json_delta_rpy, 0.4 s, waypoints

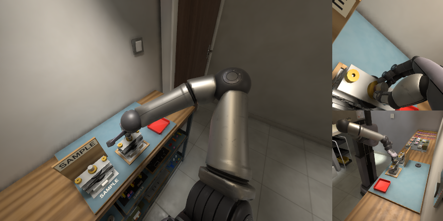R 468 -159 131, 0 0 -100, 99 -14 0, 12, tips 13 27 105, 20 51 106, 5 53 106, -8 34 56. Base. Camera 111 -59 583, 54 -51 -67, -69 -73 0

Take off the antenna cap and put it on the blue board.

{"arm": {"position": {"x": 0.4, "y": 0.0, "z": -0.5}, "grip": 0.00, "thumb": {"thumb_x": 1.0, "thumb_y": 13.5, "thumb_z": -4.2}, "index": {"index_x": -1.0, "index_y": -8.7, "index_z": -2.6}, "middle": {"middle_x": 0.0, "middle_y": -5.0, "middle_z": -2.0}, "ring": {"ring_x": 0.0, "ring_y": 0.0, "ring_z": -3.0}}, "base": {"forward": -0.2, "left": 0.1, "turn_left": 0.0}}
